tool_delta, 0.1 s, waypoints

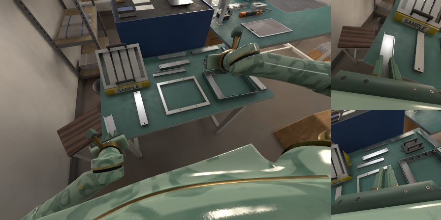R 196 335 455, -11 58 81, 99 0 13, 9. L -224 487 171, -34 65 67, 89 0 46, 17. Base. Head -17 59. Camera 565, 0 86 52, 100 0 0

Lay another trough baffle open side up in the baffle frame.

R500500500501500500501 L501500500499500501503 B504490497
